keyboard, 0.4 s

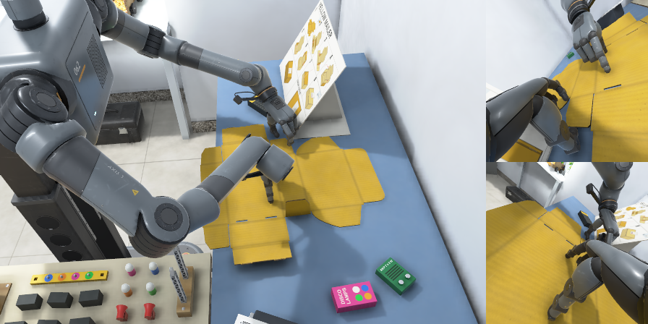R 4 918 782, 0 100 2, -2 -2 100, 69, tips 16 -13 122, 29 102 124, 6 44 75, -13 40 67. L 61 916 959, 17 96 -22, -58 28 76, 37, tips 17 -10 114, 27 -83 116, 6 -44 75, -13 -40 67. Base. Camera 932, -6 72 69, 100 8 0

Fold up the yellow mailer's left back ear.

R> x15 thumb 1 3 0 L> d2 r5 s15 z2 thumb -1 1 2
